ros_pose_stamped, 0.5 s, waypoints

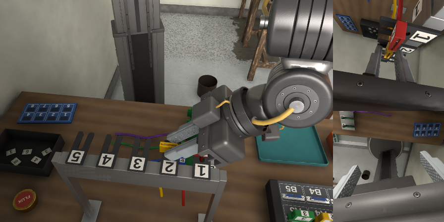R 300 -111 506, 0 0 -100, 0 -100 0, 110. L 644 -23 299, -24 -66 -71, 94 -33 0, 24. Camera 882 -88 660, -65 14 -74, 21 98 0
right_pose: {position: {x: 0.2995, y: -0.1108, z: 0.5062}, orientation: {x: -1.000, y: 0.000, z: 0.001, w: 0.000}}
right_gripper: {position: 0.1100}
left_pose: {position: {x: 0.6437, y: -0.0233, z: 0.2986}, orientation: {x: 0.755, y: 0.534, z: -0.313, w: 0.218}}
left_gripper: {position: 0.0240}

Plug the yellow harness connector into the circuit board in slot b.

right_pose: {position: {x: 0.2994, y: -0.1107, z: 0.5062}, orientation: {x: -1.000, y: 0.000, z: 0.001, w: 0.000}}
left_pose: {position: {x: 0.6433, y: -0.0239, z: 0.2970}, orientation: {x: 0.755, y: 0.534, z: -0.313, w: 0.218}}
